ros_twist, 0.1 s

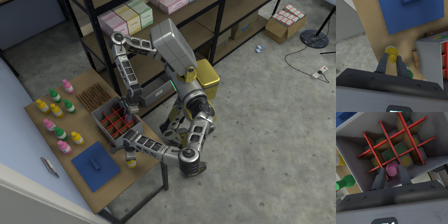R 392 -30 126, 37 3 -93, 7 -100 -1, 35. L 458 213 135, 21 -4 -98, -20 -98 0, 25. Base. Camera 423 713 1295, -19 -49 -85, -92 38 -2

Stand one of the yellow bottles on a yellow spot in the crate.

right_twist: {linear: {x: 0.000, y: 0.000, z: 0.000}, angular: {x: 0.00, y: 0.00, z: 0.00}}
right_gripper: {position: 0.040}
left_twist: {linear: {x: -0.012, y: -0.065, z: 0.144}, angular: {x: 0.00, y: 0.00, z: 0.00}}
left_gripper: {position: 0.020}
cmd_vel: {linear: {x: 0.000, y: 0.000}, angular: {z: 0.00}}
